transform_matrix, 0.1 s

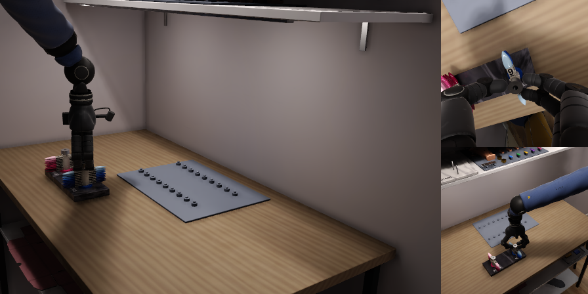R 539 -594 79, 0 -1 -100, -88 -47 0, 24, tips 0 -24 158, 15 23 160, -15 23 160. Base. Camera -592 -1293 534, 92 26 -29, 28 -96 3
matrix: 0.475 -0.880 0.000 0.539 -0.880 -0.475 -0.005 -0.594 0.005 0.003 -1.000 0.079; gripper: 0.024; thumb: 0.000 -0.024 0.158; index: 0.015 0.023 0.160; middle: -0.015 0.023 0.160
base: 0.000 0.000 0.000

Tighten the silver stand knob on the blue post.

matrix: 0.808 -0.590 0.001 0.538 -0.590 -0.808 -0.004 -0.593 0.003 0.003 -1.000 0.079; thumb: 0.000 -0.023 0.158; index: 0.015 0.023 0.159
